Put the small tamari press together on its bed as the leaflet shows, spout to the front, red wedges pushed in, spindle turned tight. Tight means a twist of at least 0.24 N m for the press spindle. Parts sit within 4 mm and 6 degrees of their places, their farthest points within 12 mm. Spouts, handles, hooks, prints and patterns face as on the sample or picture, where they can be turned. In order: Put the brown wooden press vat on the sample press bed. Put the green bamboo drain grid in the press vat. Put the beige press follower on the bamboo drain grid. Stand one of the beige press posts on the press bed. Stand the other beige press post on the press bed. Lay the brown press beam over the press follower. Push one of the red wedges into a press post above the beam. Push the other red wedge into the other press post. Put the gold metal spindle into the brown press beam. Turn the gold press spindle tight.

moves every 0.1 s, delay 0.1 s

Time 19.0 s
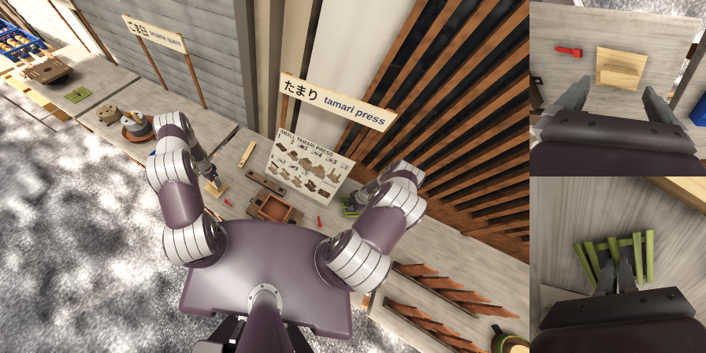C561 R619735330500600500502500400011e602612312 L428717364500600501422500563094e434594341

R471463476500490500500
R463461468499487501500
R459461465499485501500
R457462465499485501500
R455465469499485500500
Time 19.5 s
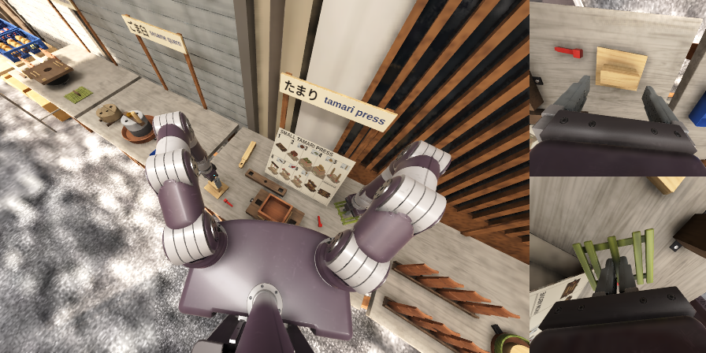C561 R600715315501600501526501403011e596588310 L428717364501600501422500563094e434594341

R452471476499484500500
R446482488499484501500
R440491500500485501500
R437497507500485501500
R436499510500485501500
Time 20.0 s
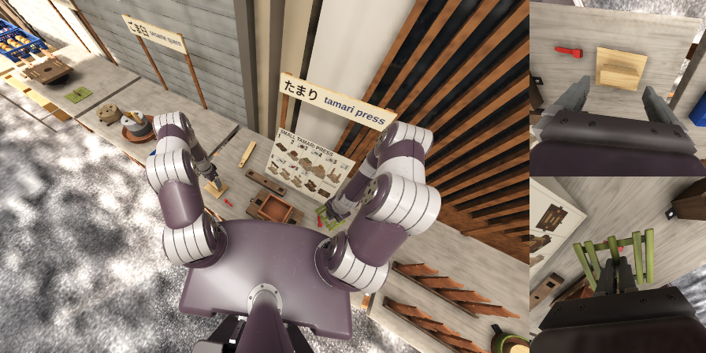C561 R571706312502600500552499414011e572580317 L428717364500600501422500563094e435594341

R435500511500485502500
R435500511500484502500
R436500511500484502500
R436501510500485501500
R438502511500485501500
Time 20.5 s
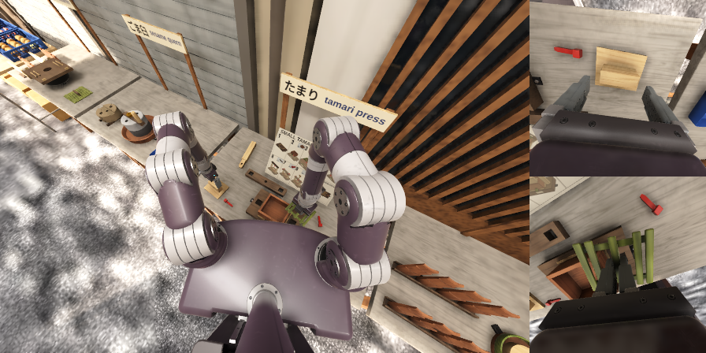C561 R536707318502600500573499432011e535580320 L428717364501600501422500563094e435594341

R442503511500486502500
R455507509500489502500
R470511506500493501500
R485510503500496500500
R495507501
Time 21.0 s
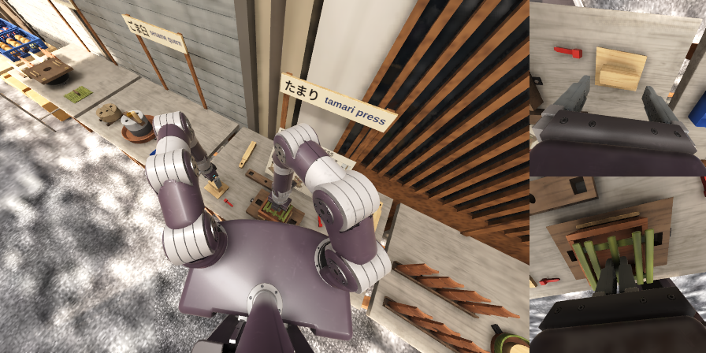C561 R515711322501600499584499446011e518584317 L429717364501600501422500563094e435594341

hold
R500501499
hold
Re497499509
R501499499
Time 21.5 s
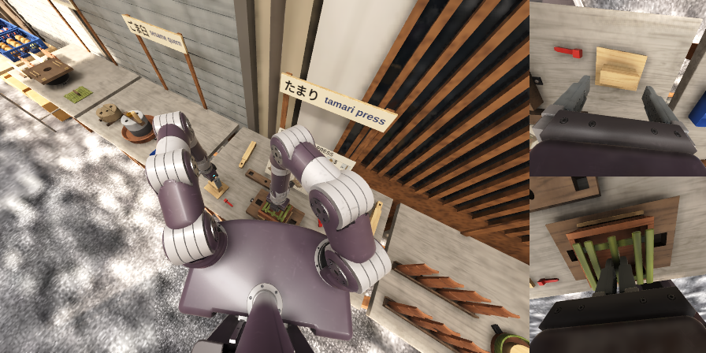C561 R515712323501600500584499446011e517585318 L428717364501600501422500563094e435594341

hold
L501500499
R501501499501500501500 L500507500500499501500
R500503500 L499516501
R499506501 L500521500500499501500
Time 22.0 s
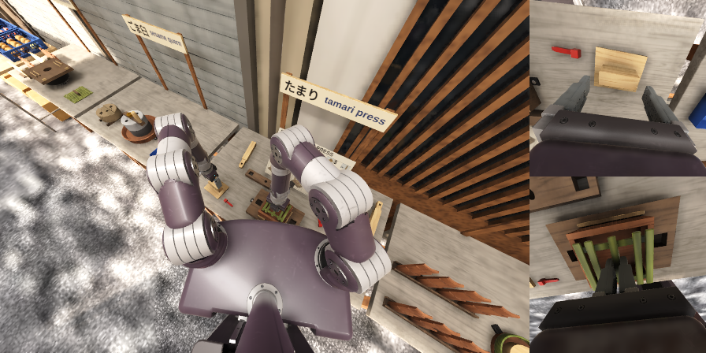C561 R515713323500600501584500446011e517586318 L428721365500600501422499562094e435598342

R499508501500501501500 L500523500
R500510500 L501518500
R500512499 L501511499
R501517498
R501521499
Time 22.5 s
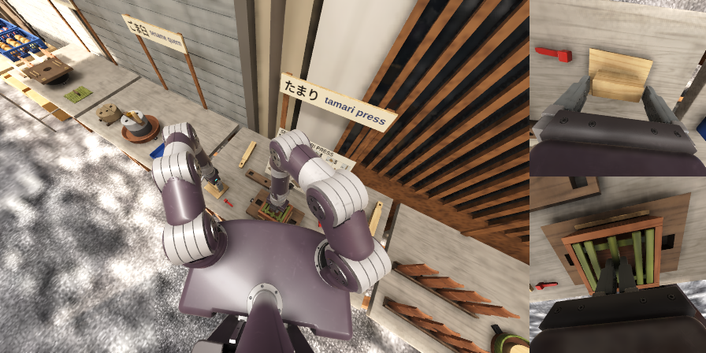C561 R514720323500600500584500445011e516593319 L428729365499600501421499562094e435606343

R501521500
R501517500
R501511499
R500506499
R500502499e497504508
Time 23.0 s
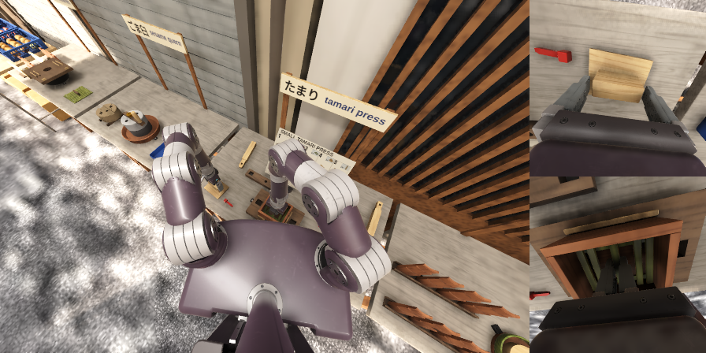C561 R514728323499600500584501445011e516601320 L428729365499600501421499562094e435606343

Re498501506
hold
R501500499
hold
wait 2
L501499499
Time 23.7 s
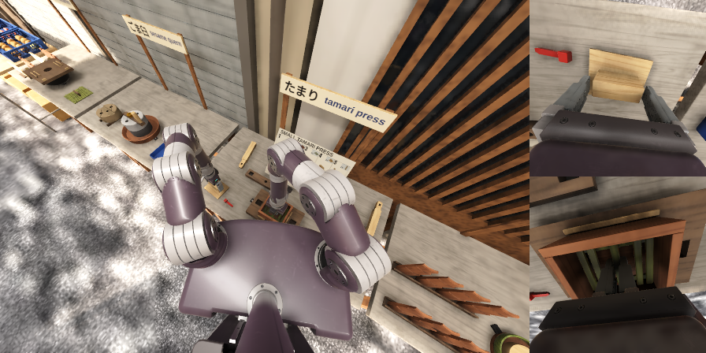C561 R514729324499600500584501446011e515602322 L428730365499600501421499562094e435607343

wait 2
R501500499500500500511 L501498499500500500460
L501498499500500500460
L501499499500500500460
L501499499500500500490
R501498499 L501499499500500500490
R501497499 L501499499500500500490
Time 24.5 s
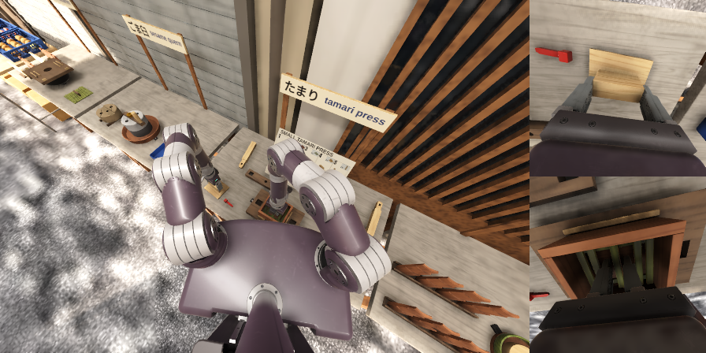C561 R514729324499600500584501446022e515602322 L428730365499600501421499561079e435607343

R501491499
R501483499
R500483499
R500491498
hold
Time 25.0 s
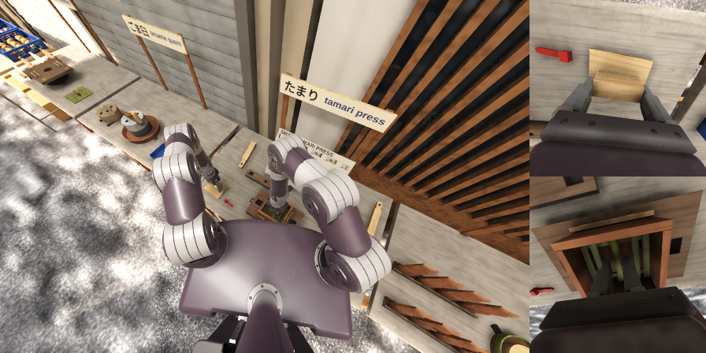C561 R514723324499600501584501446022e515596321 L428730365499600501421499561079e435607343

hold
R501499500
hold
hold
R502500499
hold
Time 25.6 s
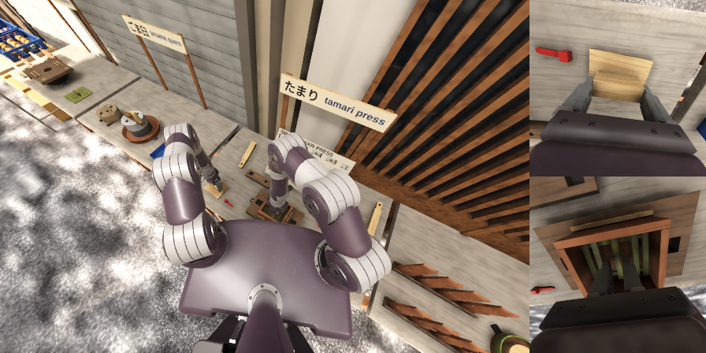C561 R514723324499600500584501446022e516596321 L428730365499600501421499561079e435607343

hold
R501499499
hold
hold
Re501500498
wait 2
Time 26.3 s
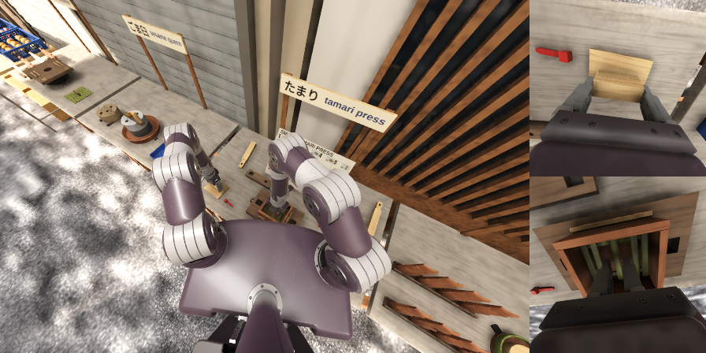C561 R515722324499600500584501445022e516595320 L428729365499600501421499561079e435606343

R500499499
Re511502482
R500500499500500501500
Re512502481
Re511502481
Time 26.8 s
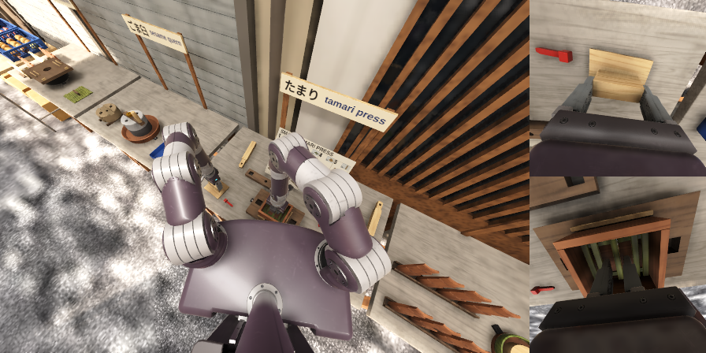C561 R514722324499600500584501446022e516595321 L428729365499600501421499561079e435606343

R501499498e513502477
R501497498500500500536 L501497499
R501492499501500498500 L501492498
R503486500502501497500 L505485496
R508479500501504498500 L515476492
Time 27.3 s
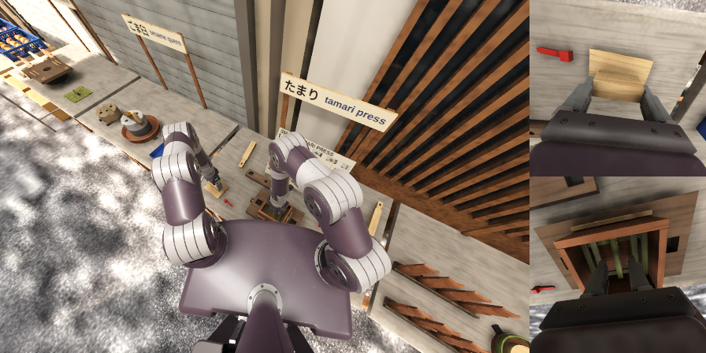C561 R514720323500600501584500445059e516592319 L429727365499600501421499561079e436603342

R517474502499511499500 L527469487499499500500
R532475505497521499500 L540467481497498500500
R546478507495529498500 L549467477496499500500
R555482508494536497500 L552468475495499500500
R560485506494539497500 L552468474495498500500
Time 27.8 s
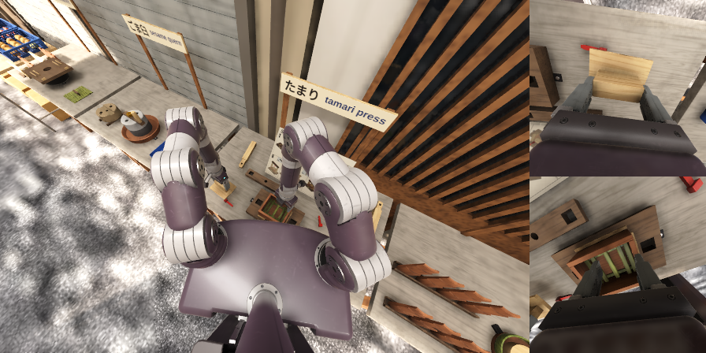C561 R530707327502600496560495420058e532579327 L447711356499600498420501560079e452585341

R561489501494540497500e559492499 L552468474496498500500e523483495
R562492496494540496500 L552468473498498501500
R569492494492545496500 L552468473500499502500
R567494494490543497500 L553468475501499501500
R563497497490540498500 L553470475502498500500
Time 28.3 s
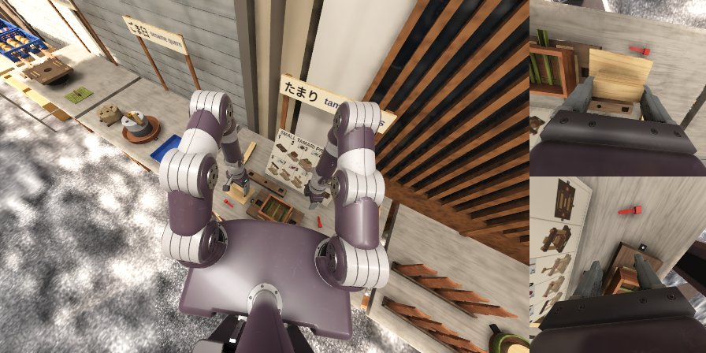C561 R562707327498599490489490401058e566580330 L475699342497600494418501557079e476572333

R562496499489539499500 L552470476504498500500
R562495500488539500500 L551470476504499499500
R563495502488540501500 L550470476503499498500
R564495503488540503500 L548471476502498498500
R565495504488540506500 L542475478501498499500
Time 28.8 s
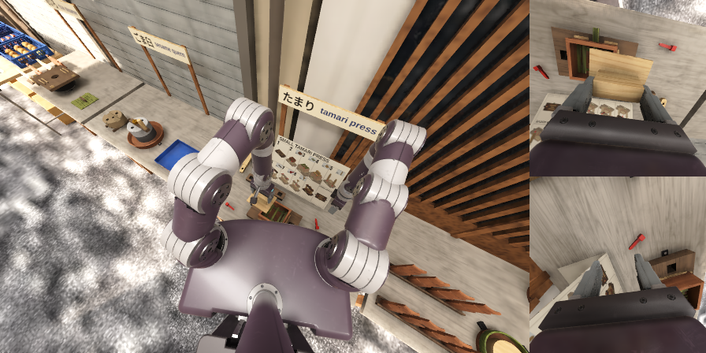C561 R595718325499600495425496435058e594591322 L502695330498600500416499555079e496568318

R566494506488540508500 L530482484
R568494507488541510500e520534456 L518490490e475510455
R568494507490541513500e519540457 L507495496e468515460
R568491506492540516500e519544458
R568490505494538518500e520549460 L497498495500500500500
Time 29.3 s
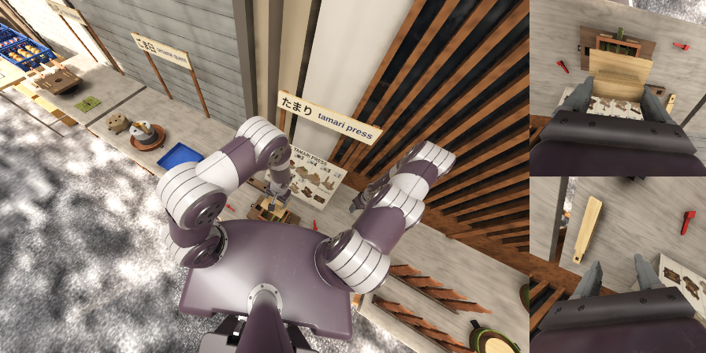C561 R628721324511599498401511505058e607597311 L514693325499600501416499554079e492573304

R565494506497534520500e520555462
R555499506500525522500e519558465
R546502505503520522500e518559466
R525502503505507523500e514549470
R516502502e512545473
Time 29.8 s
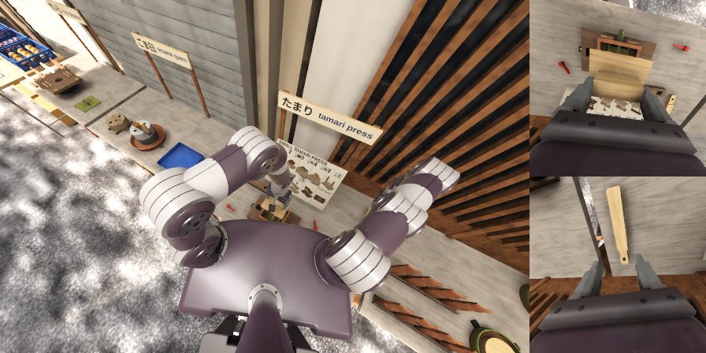C561 R650721324516598490417518553058e611605307 L514693324499600500416499554079e492573304

Re513546472
R517503502506502523500e513547472 L498499499
Re513547472
Re513544472
Re512542473
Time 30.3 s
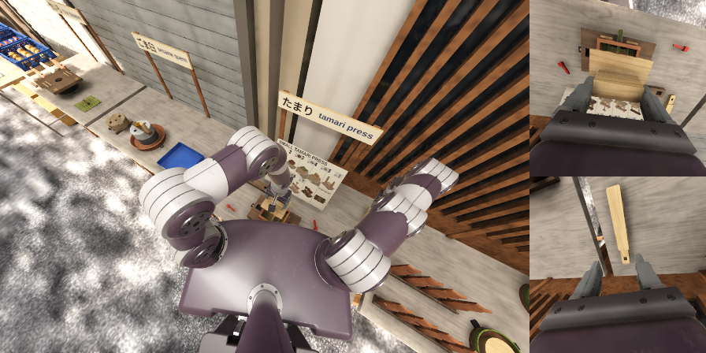C561 R652721324517598490418519555058e612606307 L514693324499600500416499554079e493573304

Re512542473
Re512542473
Re512543472 L497499499
Re512543472 L496499499
Re512543472
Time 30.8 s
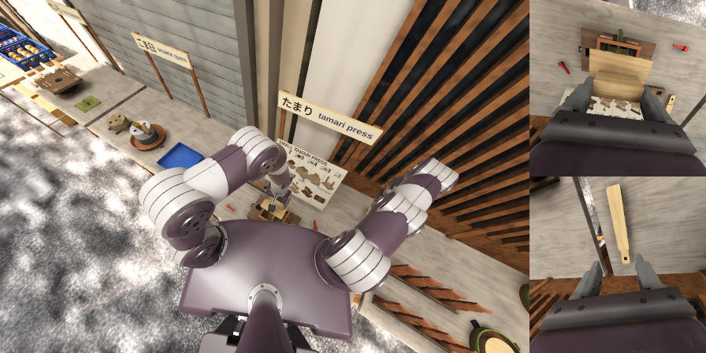C561 R652721324517598490418519555058e612606307 L514693324499600500416499554079e493573304

Re512543472
Re512542472
Re512542472
Re502508497
Re502508497
R499499499500500500500 L499500499
R499503499e500506500 L499504499e500505500
R499511499e500513500 L499511499e500512500
R499518499e500520500 L498518499e501518500
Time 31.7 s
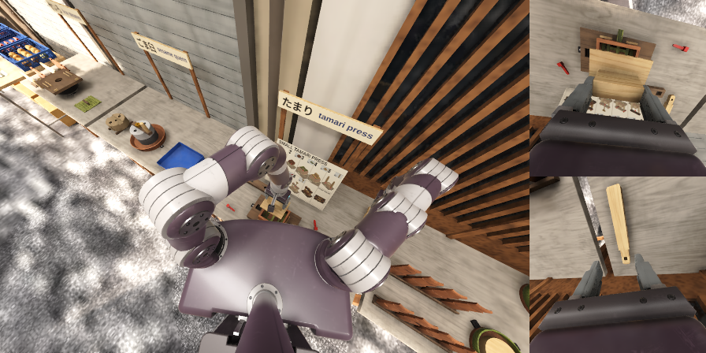C561 R652722324517598490418519555058e612607307 L513694324499600500416499554079e493574304

R499523499e500525500 L499523499e502523502
R499525499e500526500 L499524499e502525501
R498523499e500525500 L499523499e500524500
R499520499e500522500 L498521499e500522500
R499519499e500521500 L498520499e500521500
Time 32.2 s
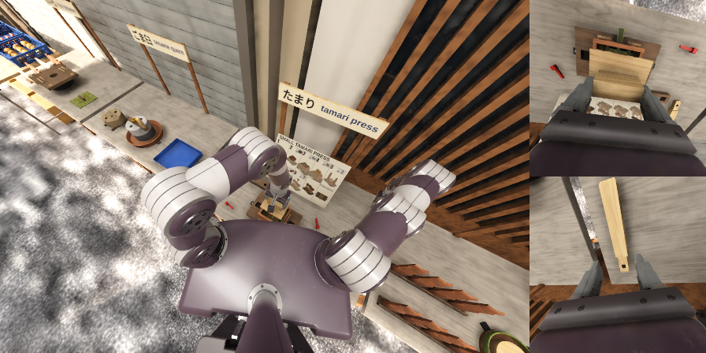C561 R651723324516598490418519555058e612609307 L513695324499600500416499554079e493575305

R499519499e500522500 L499519499e500521500
R499519499e500521500 L499519499e500521500
R499516500e500519500 L499517499e500519499
R499511500e500513500 L499512499e498514498
Re500506500 Le498507498
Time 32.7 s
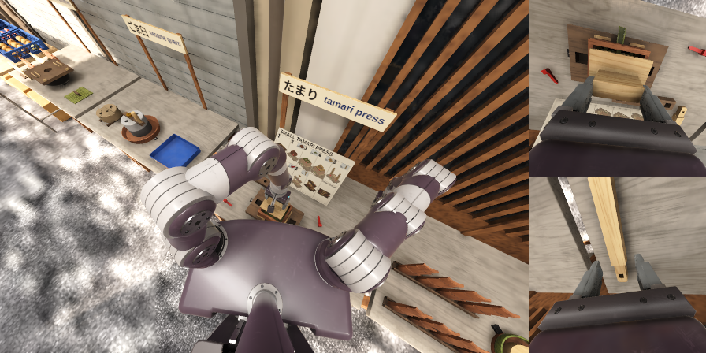C561 R651723324517598490418519555058e612608307 L513694324499600500416499554079e492574304

hold
hold
hold
hold
L500505499500500499500
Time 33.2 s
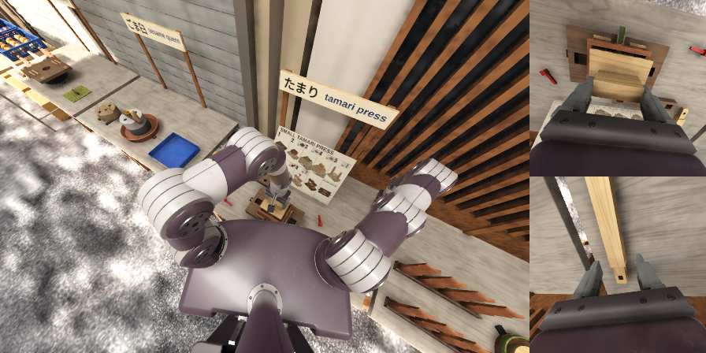C561 R652722324517598490418519555058e612607307 L513694324499600500416499554079e492574304

L501510498
L500512498500500499500
L500511498500500499500
L500510499
L499510499
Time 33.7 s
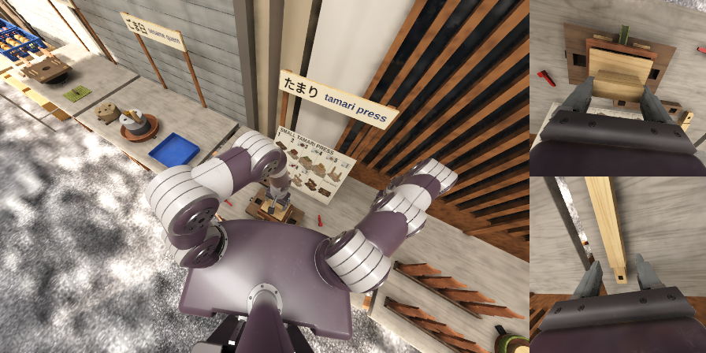C561 R652722324517598490418519555058e612607307 L514700324500600500416500554079e494579306

L499513499
L499517499
L499518499
L499517500
L499512499
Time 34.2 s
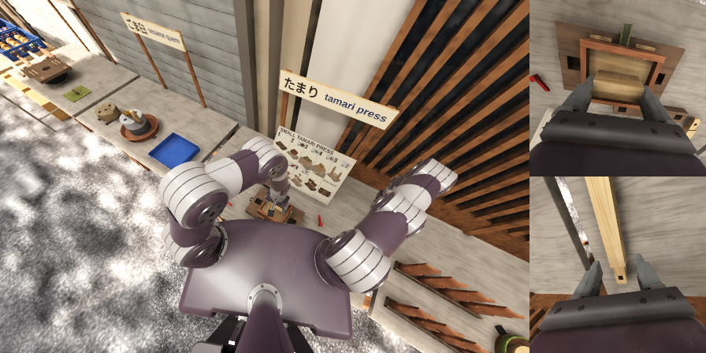C561 R652722324517598490418519555058e612607307 L514709324500600500416500554079e497586308

L498507499
hold
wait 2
R499499499 L499502499
hold
hold
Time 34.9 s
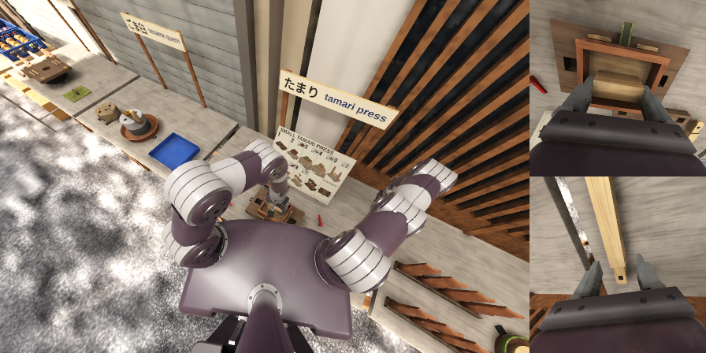C561 R652722324517598490418519555058e612607307 L514711324500600500416500554079e497588309

hold
L499502499500500500515
hold
hold
hold
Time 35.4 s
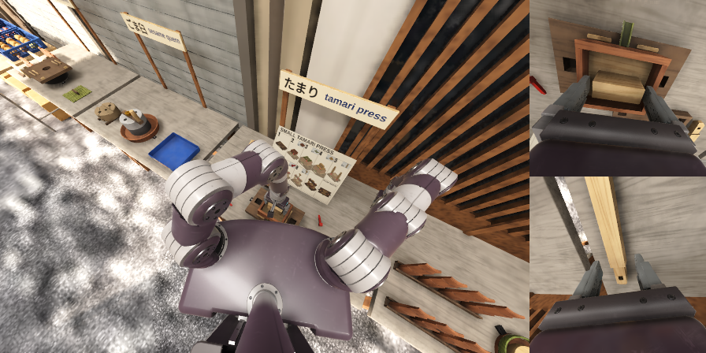C561 R652722324517598490418519555058e612607307 L514712324500600500416500554094e497589309

hold
hold
hold
L499499500
L500499500
L500499500
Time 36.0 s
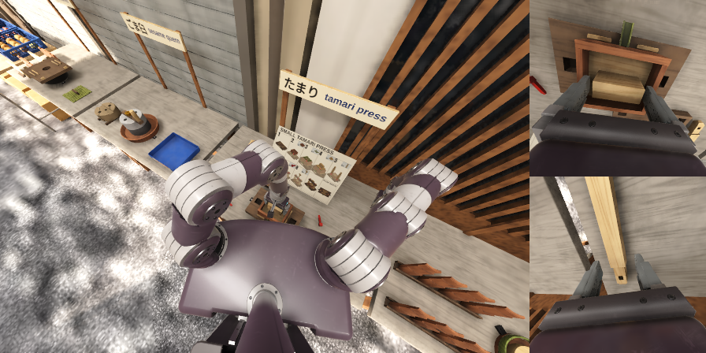C561 R652722324517598490418519555058e612607307 L514711324500600500416500554094e497588309

hold
hold
R501495499501500495500 L499494499
R504491498501501489500 L499488499
R505488499503501486500 L497485500500503500500
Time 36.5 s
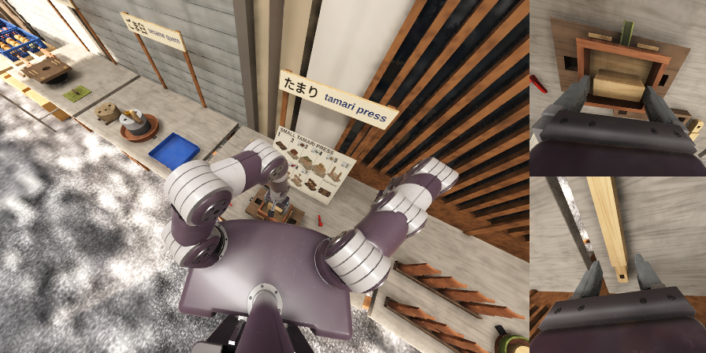C561 R652720324524597491420525555058e611604308 L514709324500600500416500554094e497586308

R506488500506500486500 L495485501500506500500
R505488501507500487500 L495485502500507500500
R505487502508500487500 L494485502500508500500
R505485505512498491500 L490483505500516500500
R504483507516496496500 L484481508500525500500
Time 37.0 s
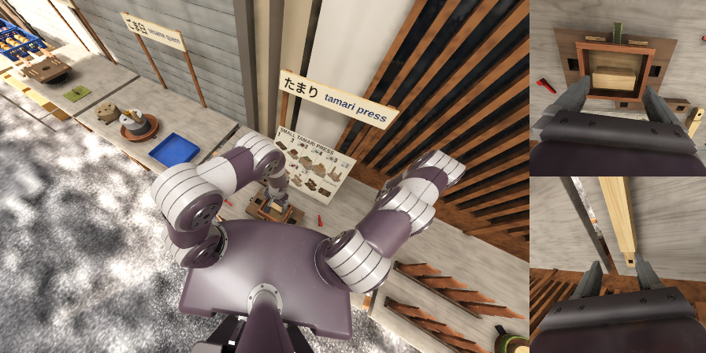C561 R655714325544590504426533559058e610597307 L511701326500600500427500568094e493579307

R501482506516494502500 L480480509500532500500
R498480503510494513500 L475478511500540500500
R497479501502494521500 L472476514500546500500
R498482498494496520500 L475480513500541500500
R498485498490498518500 L480484510500533501500
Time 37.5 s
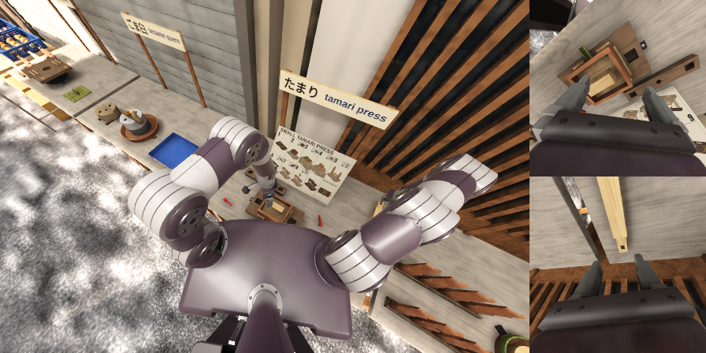C561 R655705326522596516417509555058e613589298 L499689333501600500489500599094e482569309

R499488496487500516500 L482486509500529501500e487491498
R500488496487501514500 L480483510500534500500e483490496
R499488496488500512500 L474479512500543500500
R498490497492500508500 L470476514501548500500
R498495498496500504500 L470476514501548500500
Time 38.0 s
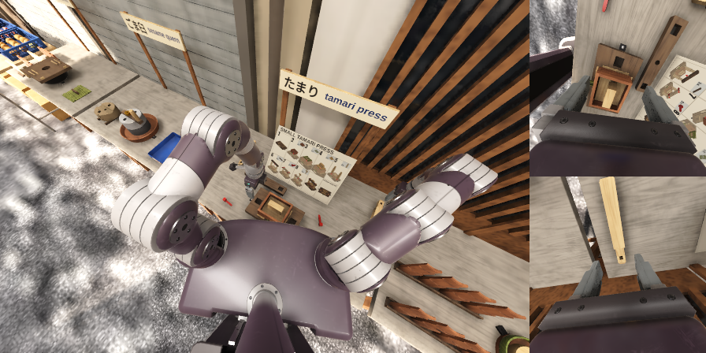C561 R655698324498600495416501554058e614592300 L487679339501600500558499582094e472561307

L475480512500541501500
L482486508500529501500
L489492505500517501500
hold
L498499500500501500500
